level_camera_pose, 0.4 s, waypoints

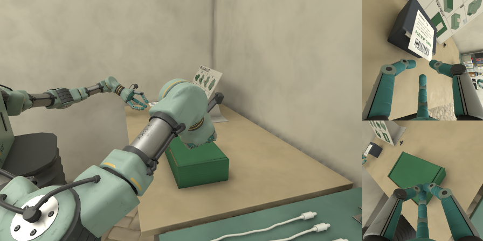R 49 272 591, 21 66 72, 25 68 -69, 0, tips 0 -6 148, 8 4 148, -8 4 148. L -226 364 1286, 84 50 -21, 49 -86 -11, 33, tips 0 25 147, 21 -12 146, -21 -12 146. Base. Camera 441, -1 34 94, 100 3 0
R512568398521566572525568431000t500500500i500500500m500500500 L443591571584550479549414489033t500500500i500500500m500500500 B500500500

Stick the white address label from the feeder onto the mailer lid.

R512568397521566572525568431000t500505498i494497496m505497496 L444591571584550479549413488034t500499499
